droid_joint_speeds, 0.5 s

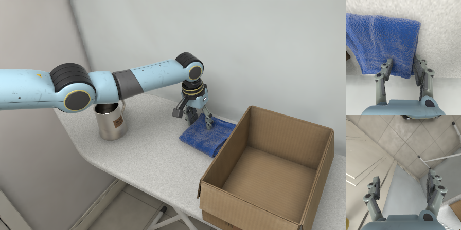R joints 30 0 86 0 -115 0, 516 -241 925, 0 0 -100, 0 100 0, 104. L joints 60 17 24 10 -76 24, 652 434 902, 14 2 -99, -63 77 -7, 52. Torso joints 530. Camera 463 -265 1568, 11 75 -65, 97 -21 -9

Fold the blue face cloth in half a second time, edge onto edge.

[0.00, 0.00, 0.00, 0.00, 0.00, 0.00, 0.00, 0.14, -0.04, -0.25, -0.05, 0.12, 0.01, 0.69, 0.000]
